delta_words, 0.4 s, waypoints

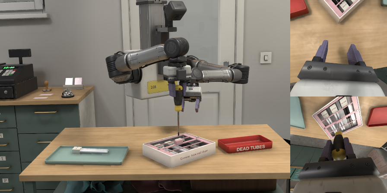R 116 246 1292, 1 100 0, 95 -1 33, 31. L 194 370 1553, -19 76 -62, -96 -1 28, 56. Base. Camera 496, -1 19 98, 100 3 0

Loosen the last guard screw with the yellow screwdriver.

R left 68 down 7 near 48 cw 15 close 10 L right 0 tipaway 0 B500500500
